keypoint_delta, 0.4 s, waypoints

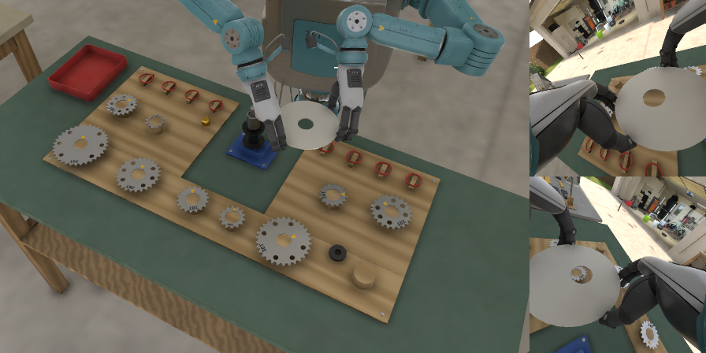R 37 777 734, 20 98 5, 19 2 -98, 67, tips 14 6 124, 23 88 125, 6 86 125. L 175 778 764, -18 98 -3, -25 -1 97, 66, tips 14 -5 124, 24 -88 125, 6 -85 125. Base. Camera 960, 1 79 62, 100 -2 0

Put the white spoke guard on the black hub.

R501500500500499495499499503t502501500i501499500m500500500 L500500500500499496498499504t502499500i500501500m500500500 B453410502
